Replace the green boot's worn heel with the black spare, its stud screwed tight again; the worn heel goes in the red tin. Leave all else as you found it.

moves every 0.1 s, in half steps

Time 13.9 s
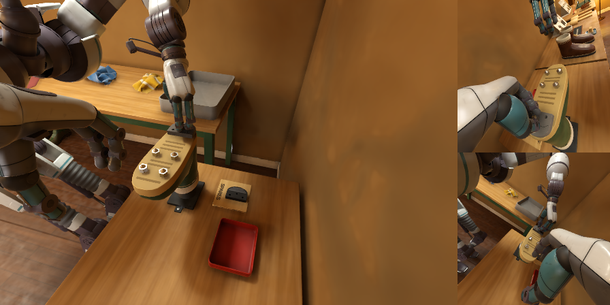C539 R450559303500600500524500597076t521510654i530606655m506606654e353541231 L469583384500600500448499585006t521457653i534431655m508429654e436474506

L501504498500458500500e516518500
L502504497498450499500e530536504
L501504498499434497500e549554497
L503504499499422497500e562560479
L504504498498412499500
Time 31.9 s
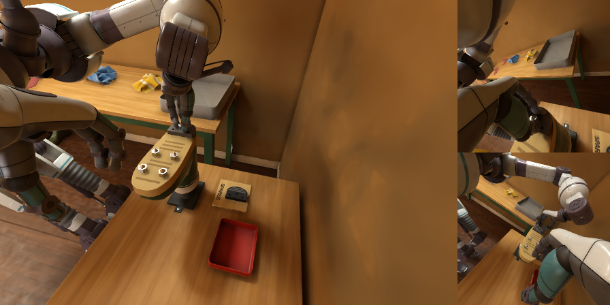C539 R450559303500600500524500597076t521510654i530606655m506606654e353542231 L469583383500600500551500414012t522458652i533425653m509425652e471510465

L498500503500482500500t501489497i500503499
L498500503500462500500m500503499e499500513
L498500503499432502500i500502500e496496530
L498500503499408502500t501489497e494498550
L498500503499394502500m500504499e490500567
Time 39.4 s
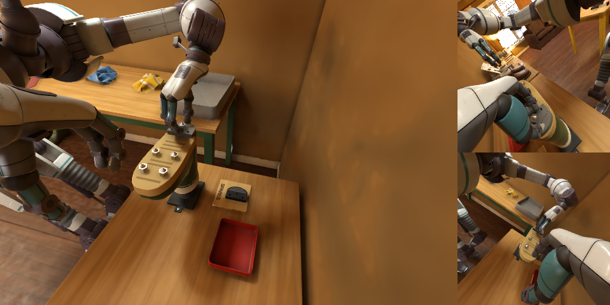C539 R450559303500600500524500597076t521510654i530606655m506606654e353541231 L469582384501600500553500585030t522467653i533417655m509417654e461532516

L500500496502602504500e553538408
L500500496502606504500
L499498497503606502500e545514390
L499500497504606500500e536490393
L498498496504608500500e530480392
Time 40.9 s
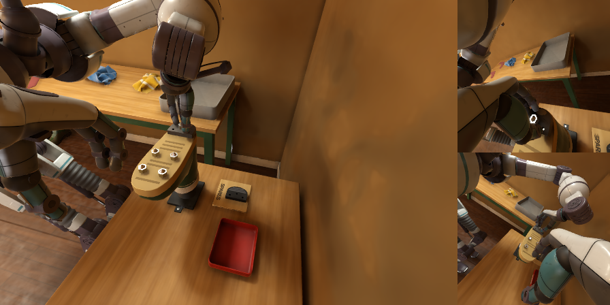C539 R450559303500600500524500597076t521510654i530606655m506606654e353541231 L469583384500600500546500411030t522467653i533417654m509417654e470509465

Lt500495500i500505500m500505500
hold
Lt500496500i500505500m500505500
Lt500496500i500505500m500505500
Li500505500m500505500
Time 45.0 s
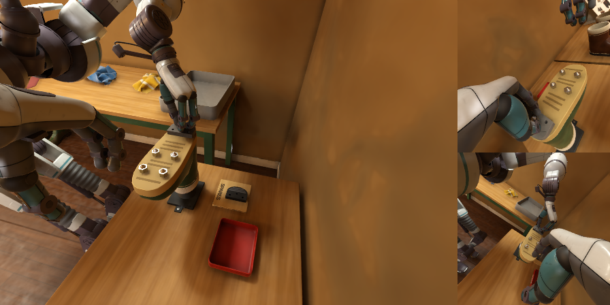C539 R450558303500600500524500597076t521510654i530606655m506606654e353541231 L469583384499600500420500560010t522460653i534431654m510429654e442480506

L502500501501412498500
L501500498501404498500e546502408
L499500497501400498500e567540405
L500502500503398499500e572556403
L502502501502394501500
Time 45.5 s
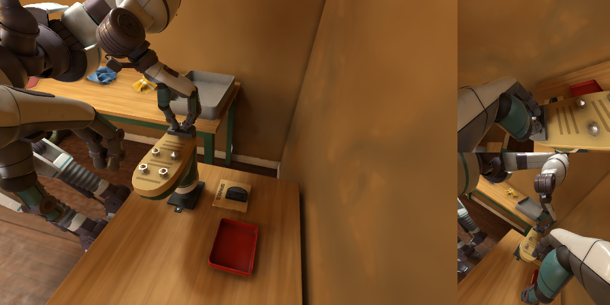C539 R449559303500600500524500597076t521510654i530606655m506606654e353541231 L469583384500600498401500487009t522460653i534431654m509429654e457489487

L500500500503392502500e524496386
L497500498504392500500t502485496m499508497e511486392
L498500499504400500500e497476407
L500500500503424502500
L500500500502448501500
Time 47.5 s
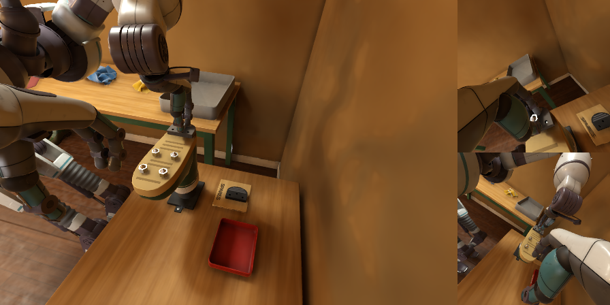C539 R450559303500600500524500597076t521510654i530606655m506606654e353541231 L469583384500600500489500401014t523462653i534429655m509427655e448471451

L500502500500534500500t500507500i500488499m500489499e535542539
L502500501500558500500t499507500i500486499m500489499e535542554
L502502501500586500500t499503500i500492500m500494500e537552574
L500500500500604500500t499500500
L499502502498610499500i499502500
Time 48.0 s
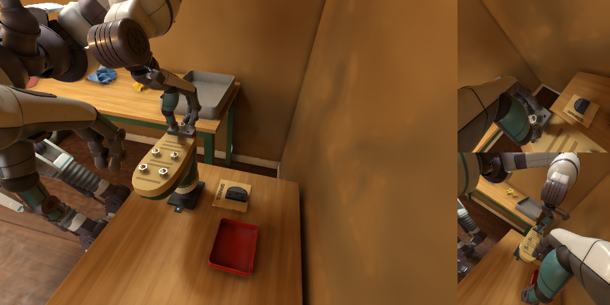C539 R450559303500600500524500597076t521510654i530606655m506606654e353542231 L469583384499600501433500425032t522468653i534415654m509416654e456483466

L497498501498610499500i499502500
L496500502498610499500e490528625
L499500502498610499500
L501500503498608499500e482550636
L501502503497602501500
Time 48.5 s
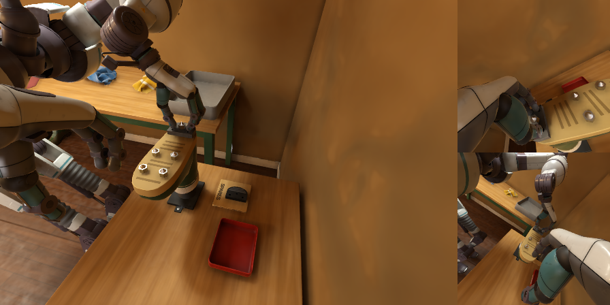C539 R450559303500600500524500597076t521510654i530606655m506606654e353542231 L469583383500600501401500516031t522468653i533417654m509416655e454491497

L501500503497594501500e478560615
L501500503497588501500
L500500500497580501500e481548575
L500502500498572503500
L503500499498568503500
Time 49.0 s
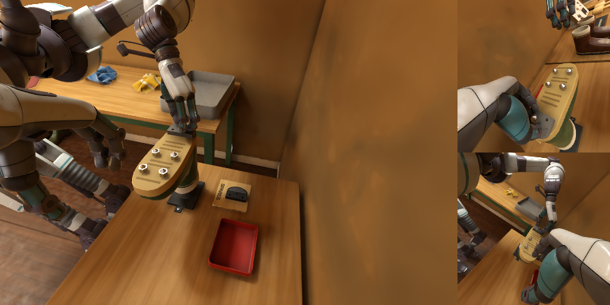C539 R450559303500600500524500597076t521510654i530606655m506606654e353542231 L469583384501600501440499580030t522468653i533417654m509416655e450504518

L503500499498566503500
L502500501498564503500e517576522
L500500500499564502500
L502502501499566502500
L501502498501570503500
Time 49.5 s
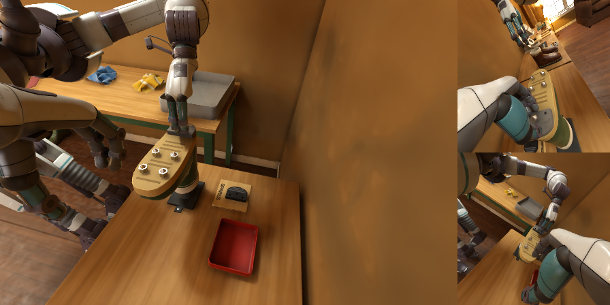C539 R450559303500600500524500597076t521510654i530606655m506606654e353541231 L469582384501600500490500599030t522468653i533417654m509416655e454520522

L501502498501576503500
L501500498501582503500e542560453
L501502498502592504500
L499500497502600504500e552546417
L500500496502606504500e551530403
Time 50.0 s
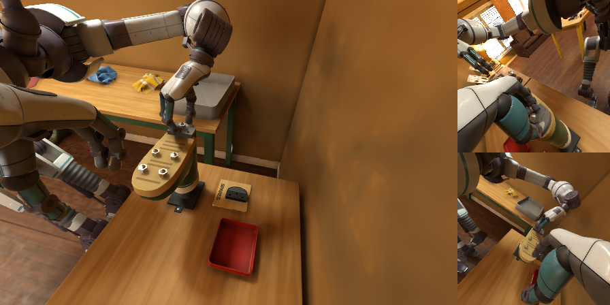C539 R450558303500600500524500597076t521510654i530606655m506606654e353541231 L469582384501600499568500573030t522468653i533417654m509416655e465536509

L500502496503610502500
L498502496503612502500e543506386
L499498497504612500500e533480387
L499500497504612500500e525472392
Re500504500 L498500496505612499500e513434401
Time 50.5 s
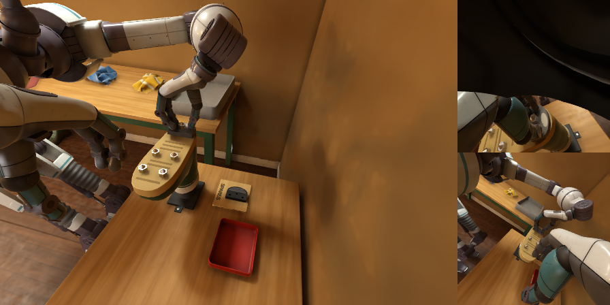C539 R450559303500600500524500597076t521510654i530606655m506606654e353541231 L469583384500600498600500492030t522468653i533417654m509416655e474537483

L498500496504612498500e493378410
L499498497504610498500i501500500e475346417
L500498500504610498500e469368430
L499500502504604498500e479426453
L499500502503566499500
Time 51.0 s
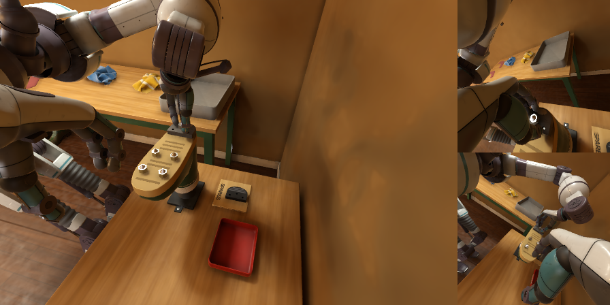C539 R449559303500600500524500597076t521510654i530606655m506606654e353541231 L469583383500600499546499411030t522468653i534417654m509416655e470509465

L502500501503526499500
hold
L500502500501500498500
Lt500499500i500501500m500502500
Lt500495500i500504500m500505500
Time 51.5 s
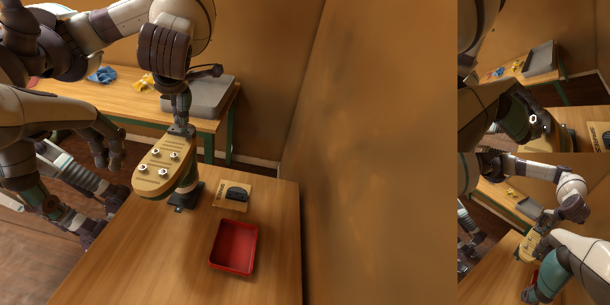C539 R450559303500600500524500597076t521510654i530606655m506606654e353542231 L469583384500600500527500404030t522468653i534417654m509417655e470508464

Lm500505500
Li500504500m500505500
Lt500496500i500505500m500505500
Lm500505500
Lt500496500i500505500m500505500
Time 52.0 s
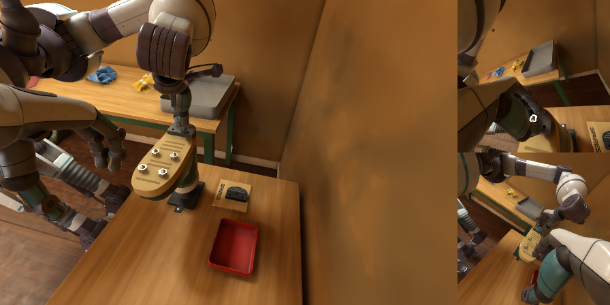C539 R450559303500600500524500597076t521510654i530606655m506606654e353542231 L469583384500600500527500404018t522462653i534423655m509424655e470508464

Lt500499500i499505500m500505500
L500500500t499501500i500505500m500501500
Li500505500
Li500505500
Li500505500
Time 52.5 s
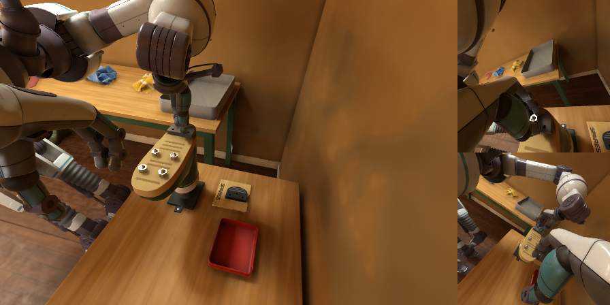C539 R450559303500600500524500597076t521510654i530606655m506606654e353542231 L469583384500600500527500404013t521462653i534431655m509426655e470508464

Lt500498500i500501500m500502500
Lt501492498i499502498m500504498
Lt501488497i498504498m499506497
hold
L500500500500496500500i499505498m499506497
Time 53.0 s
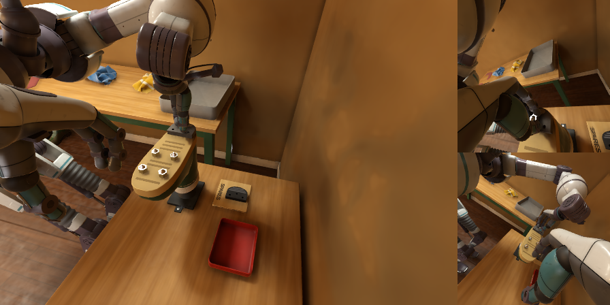C539 R450559303500600500524500597076t521510654i530606655m506606654e353542231 L469583384500600500527500404009t522460653i533432654m509427654e470508464

L500500500500482500500t501490497m500506498
L500500500500462500500i499505498e499498506
L500500500500434500500t501489497e497496517
L500500500498408499500t501489497i499505498m500507497e497498533
L502500501497396501500t501487497i499506498m499508497e495498548
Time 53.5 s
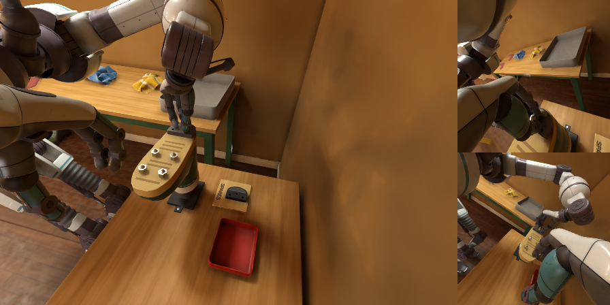C539 R450559303500600500524500597076t521510654i530606655m506606654e353542231 L469583384501600501567500426009t521459653i534432654m509427655e470508467

L502500501497394501500t501486496i499507498
L502500501497394501500e488500574
L500500500497394501500e488516591
L500500500496394502500
L501502503496394502500i498508497m500508497e480540614
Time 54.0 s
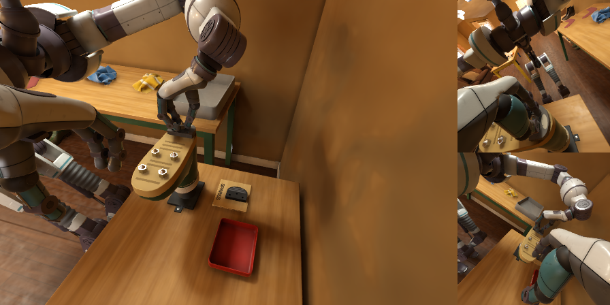C539 R450559303500600500524500597076t521510654i530606655m506606654e353542231 L469583384501600501599499513007t520458653i534433654m508429654e467510487

L500502500496394500500
L500500500496394500500e454490603
L500500500496394500500e441456591
L500500500496396500500e433434572
L500500500497408498500
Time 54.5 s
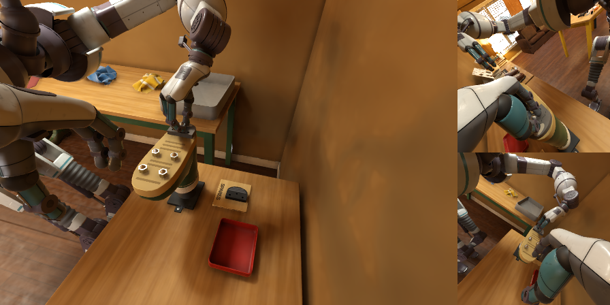C539 R450559303500600500524500597076t521510654i530606655m506606654e353542231 L469583384499600502545499589006t520458653i535433654m509429655e455503510

L500500500497422498500e436412522
L502500501497432498500
L500500500497444498500e450422491
L500500500499454497500e462438486
L502502501499460497500t503486496e463438476
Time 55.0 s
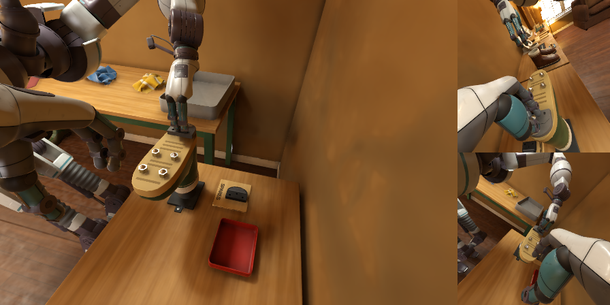C539 R449558303500600500524500597076t521510654i530606655m506606654e353542231 L469583384499600500492500600006t520458653i535434654m509429655e441483510

L502502501498462499500e463436468
L500500500500462500500e475460480
L500500500501462498500e490486494
L502500501501460498500e497496498
L502500501498456499500e499496495
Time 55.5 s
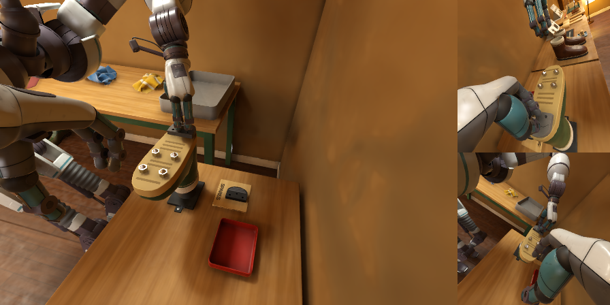C539 R450559303500600500524500597076t521510654i530606655m506606654e353542231 L469583384499600500455499589006t521458653i535433654m509429655e436474506

L502500501498454499500e507506497
L502500501501456498500e520522502
L502502501501446498500e537540501
L503502499500428500500e554554488
L503500499498414499500e552532456
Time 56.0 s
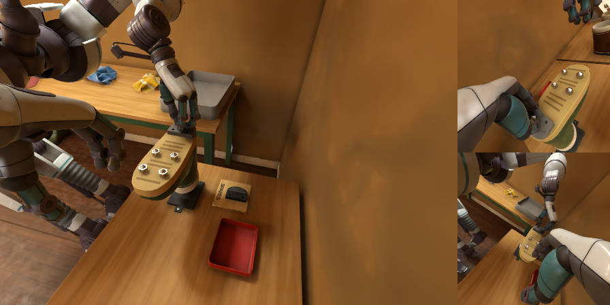C539 R449559303500600500524500597076t521510654i530606655m506606654e353542231 L469583384499600500417500556006t521458653i535433654m509430655e443482506

L502500501500406500500e542502418
L501500498501400498500e557520406
L501500498503396499500e575556403
L502504501502396501500
L502504501503394502500
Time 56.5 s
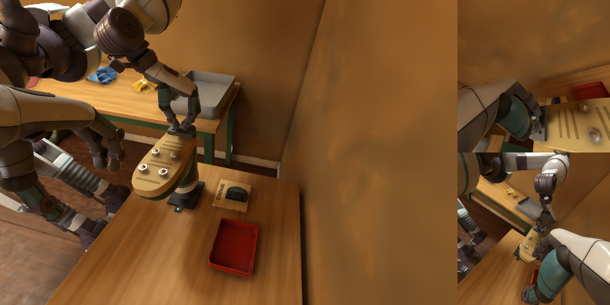C539 R450559303500600500524500597076t521510654i530606655m506606654e353542231 L469583384500600498405499469007t522459653i535433654m509431654e458490484

L498502499504394500500
L498500499504394500500e505482398
L500500500503400502500e495474415
L500498500503424502500
L498496499503450502500e496488465
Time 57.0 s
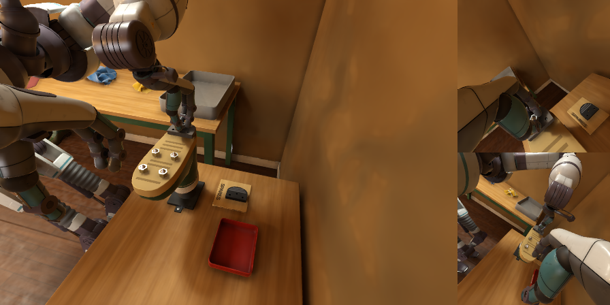C539 R450559303500600500524500597076t521510654i530606655m506606654e353541231 L469582384501600499463500407006t521459653i535434654m508430654e459486462

L497496501501464503500e475462464
L498496499501468503500e447424452
L498492499501474503500e441422451
L498492499500482500500e453444462
L500496500e475474483
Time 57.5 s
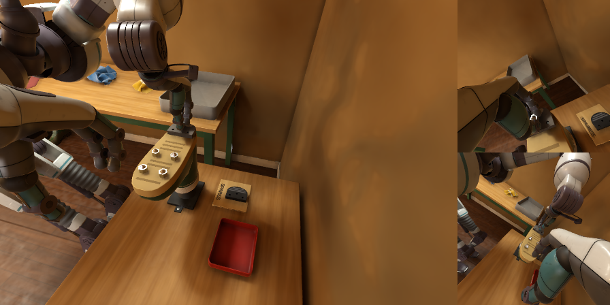C539 R449559303500600500524500597076t521510654i530606655m506606654e353541231 L469581384500600500489500401006t521459653i535434654m508430654e449472452

L502498501500498500500e493492496
hold
hold
R502502513 L499478502500510500500e504506521
R504504528 L500454507500520500500e507508546
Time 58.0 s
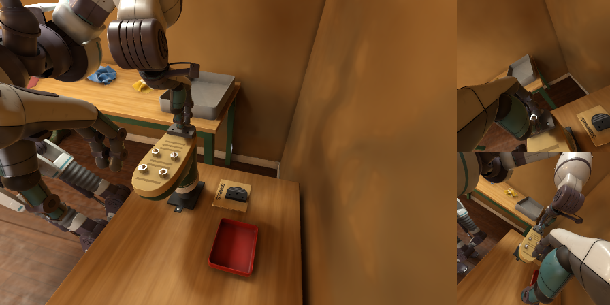C539 R450559304500600500524500597076t521510654i530606655m506606654e354541231 L469581384500600500490500401006t521459653i535434654m508430654e448471453

R513506557 L507444532500528500500e506508576
R521506582e531430511 L515450560500532500500e509518601
R524510600e544414517 L521464585499530502500e502520618
R527512607500498500500e551408524 L526476597500526500500e488512621
R524512608 L525480599500526500500t501484495i497507497m500505497e473506619
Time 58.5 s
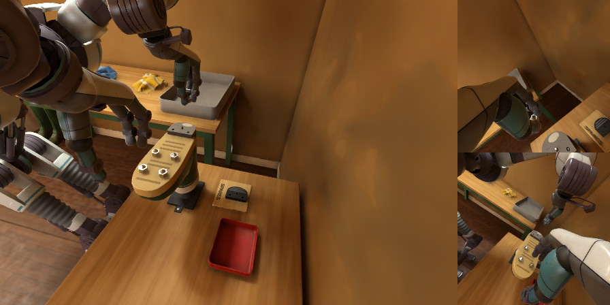C539 R454561322500600499524501597076t521510654i530606655m506606654e363521235 L473568397500600500465500406006t521459653i535434654m508430654e448475479

R522512607 L523480598500526500500e466508619
R522512607 L523480598500524500500e461514619
R526512609 L523482598501524498500e470538624
R527512610 L523484593501524498500e476558621
R527514610503498499500 L521486585500520500500
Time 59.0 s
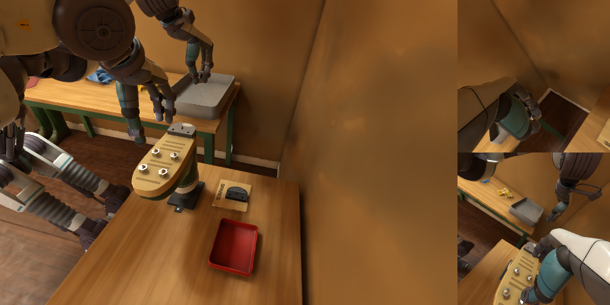C539 R462564353499600499523501597076t521510654i530606655m506606654e382497248 L479563425500600500442500419007t520458653i534433654m509429654e440483512

R526518609 L517490561500514500500
R524522603 L509492536501508498500
R521526594 L503496514503504499500
R519530581e573484553
R515526560e558504532
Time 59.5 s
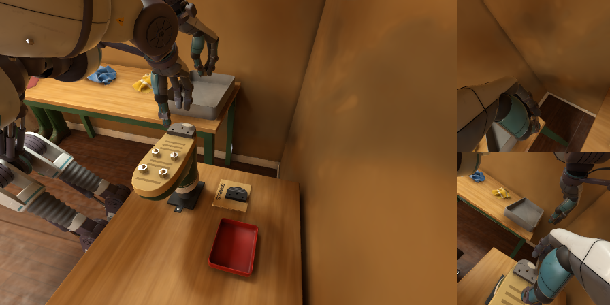C539 R468570380499600499522501598076t521510654i530606655m506606654e404485265 L482561435500600500436500423007t520458653i534433654m509429654e436487522

R511518537e539514516
R504508516e518514501
R500502504
hold
hold
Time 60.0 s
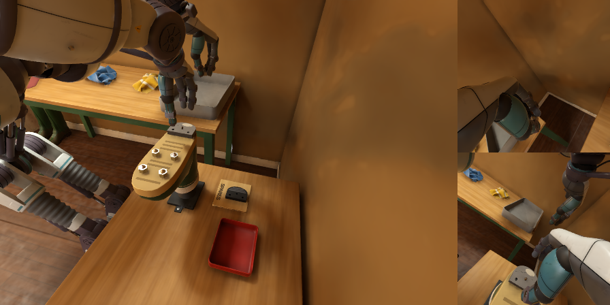C539 R469572385500600500522500598076t521510654i530606655m506606654e409487267 L482561434500600500436500423007t520458653i534433654m509429654e436487522

hold
hold
R503500502
R503500502 L502500501
hold
